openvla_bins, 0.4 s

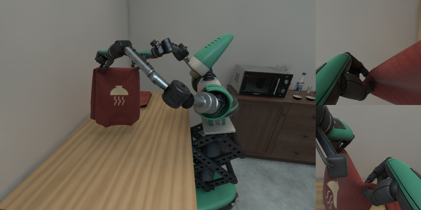R -131 -205 959, -50 83 25, -75 -56 36, 0, tips 14 39 123, 16 57 124, 7 45 63, -10 43 56, -22 42 51. L -306 -191 914, -57 74 36, 44 65 -62, 0, tips 17 -39 123, 16 -58 124, 7 -45 62, -10 -43 56, -22 -42 51. Base. Camera 1434, 4 -91 -42

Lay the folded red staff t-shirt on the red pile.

128 128 128 128 128 128 0 128 128 128 128 128 128 128 128 128 128 128 128 128 128 128 128 128 128 128 128 128 0 128 128 128 128 128 128 128 128 128 128 128 128 128 128 128 138 146 85
